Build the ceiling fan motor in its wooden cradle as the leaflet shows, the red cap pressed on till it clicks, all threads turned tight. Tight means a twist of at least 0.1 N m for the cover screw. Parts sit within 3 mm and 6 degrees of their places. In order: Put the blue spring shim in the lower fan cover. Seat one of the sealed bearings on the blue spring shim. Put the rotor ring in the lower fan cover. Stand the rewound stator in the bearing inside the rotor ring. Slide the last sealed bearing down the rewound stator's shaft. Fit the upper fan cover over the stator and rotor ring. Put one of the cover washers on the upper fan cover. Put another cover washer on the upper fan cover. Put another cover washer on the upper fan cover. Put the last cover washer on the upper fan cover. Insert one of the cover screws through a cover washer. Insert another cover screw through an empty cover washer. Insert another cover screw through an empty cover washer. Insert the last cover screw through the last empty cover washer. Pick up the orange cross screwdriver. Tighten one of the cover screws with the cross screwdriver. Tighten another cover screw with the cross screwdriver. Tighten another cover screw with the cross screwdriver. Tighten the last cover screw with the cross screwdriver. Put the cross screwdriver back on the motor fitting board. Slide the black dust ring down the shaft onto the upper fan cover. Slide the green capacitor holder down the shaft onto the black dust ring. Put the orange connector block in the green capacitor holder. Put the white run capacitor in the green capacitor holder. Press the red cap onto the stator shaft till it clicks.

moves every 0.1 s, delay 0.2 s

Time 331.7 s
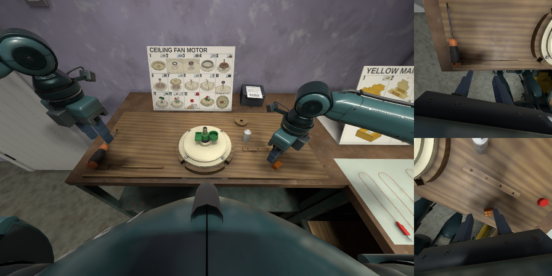C548 R557598317500600500579500562044e622544278 L424574317500600500596500474044e371518264 E500548

hold
hold
hold
hold
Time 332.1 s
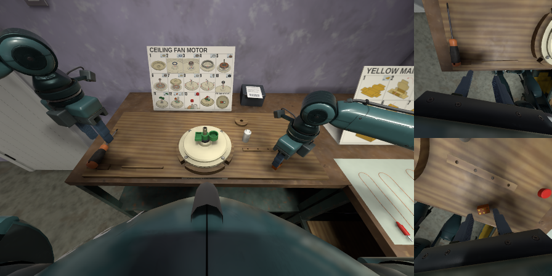C548 R561602315500600499582500557044e624545274 L424574317500600500597500474044e371518264 E500548

hold
R500509501501499501500
R501517502501498501500
R501517502
R500513501
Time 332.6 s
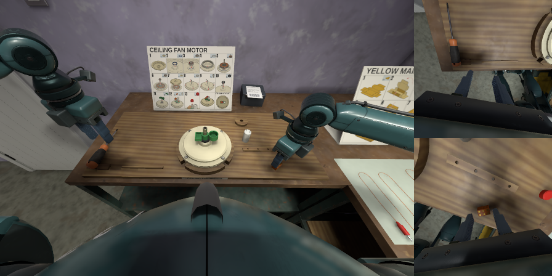C548 R561604316500600500581500558044e624546274 L424574317500600500596500474044e371518264 E500548

R500507500
hold
hold
R500500500500500500473
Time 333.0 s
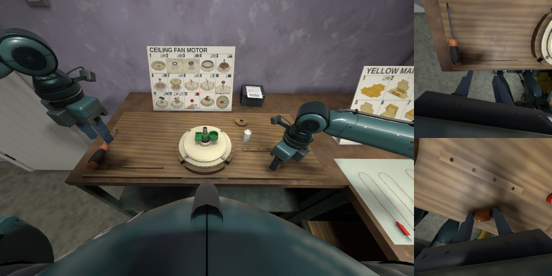C548 R561609316500600500581500559044e624548274 L424574317500600500596500474044e371518264 E500548

hold
hold
hold
hold
hold
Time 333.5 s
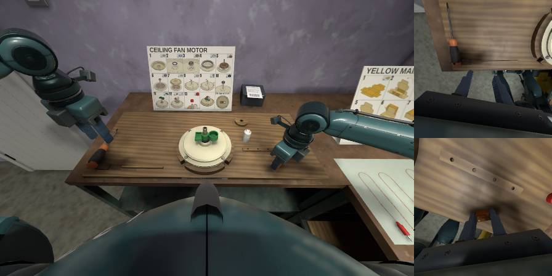C548 R561609316500600500581500559029e624548274 L424574317500600500596500474044e371518264 E500548

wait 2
R495486501500498500500
R488473503500496500500
R473471508500490500500e485491526
R459474512500485500500
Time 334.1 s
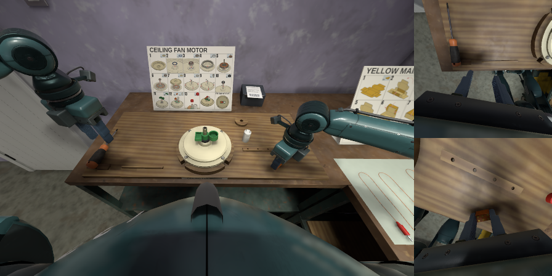C548 R560607316499600500580500560029e623547274 L424574317500600499596500474044e371518264 E500548

R451475514500482500500
R450476514500481500500
R451476514500481500500
R450476514500481500500
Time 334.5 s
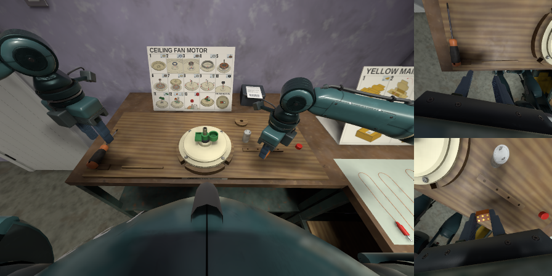C548 R545595321500600500567500575029e614544289 L424574317500600499597500474044e371518264 E500548

R450477514500482500500
R450477514500482500500
R451477514500481501500e454484522
R451478514500481501500
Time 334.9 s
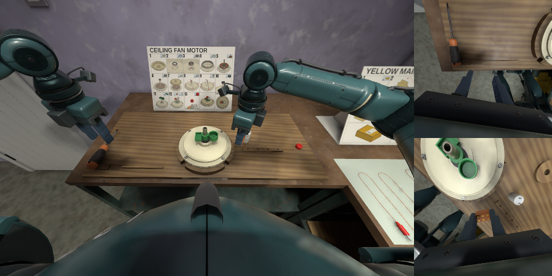C548 R524585327500600500543500590029e595541304 L424574317500600499597500474044e371518264 E500548

R449483514500481500500
R450492514500481500500
R463508511501486501500
R478521507501492501500
